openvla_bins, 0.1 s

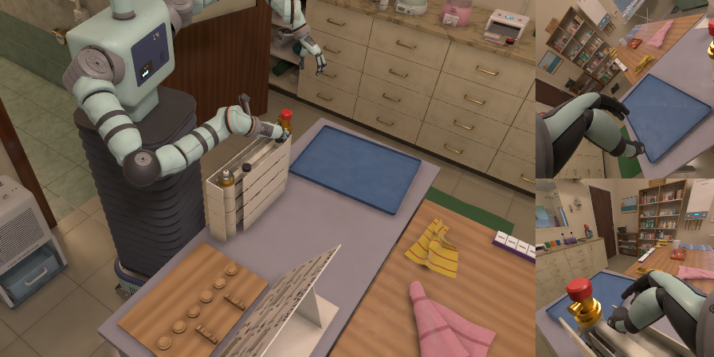R 37 -143 1377, 26 2 96, 92 30 -26, 22, tips 13 15 105, 13 63 105, 5 37 63. L 151 -387 1555, -4 72 69, -86 -38 35, 50, tips 13 -9 105, 20 -71 106, 6 -71 106. Base. Camera 1968, 4 -72 -69

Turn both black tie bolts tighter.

128 129 129 128 128 128 70 128 128 128 128 128 128 128 128 128 128 128 128 128 128 128 158 128 128 128 128 128 128 128 128 128 128 128 128
